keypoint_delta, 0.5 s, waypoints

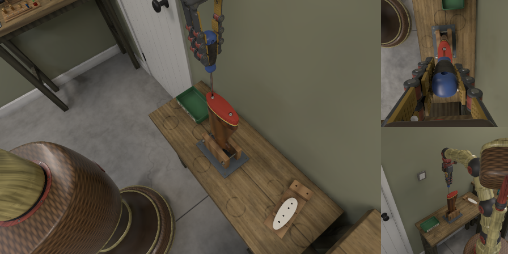R -1 313 381, 1 100 0, 83 -1 56, 30. Base. Camera 813, -12 86 51, 99 13 0

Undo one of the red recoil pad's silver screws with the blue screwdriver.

R499499501525499538477499464 B500499500
